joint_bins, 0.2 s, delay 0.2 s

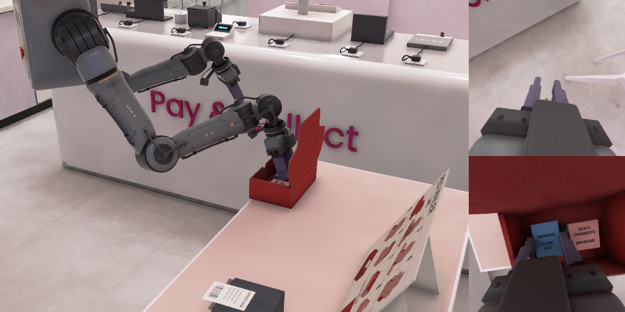R joints 21 17 -13 88 26 -96 34, 575 -361 40, 21 -27 -94, -78 -63 0, 53. L joints 27 0 -25 92 16 -91 8, 624 104 122, 47 0 -88, -1 -100 0, 26. Torso joints 464. Base. Camera -187 -1657 795, 37 82 -43, 91 -41 1

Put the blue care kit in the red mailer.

128 128 128 128 128 128 128 183 128 128 128 128 128 128 128 71 128 128 128 128
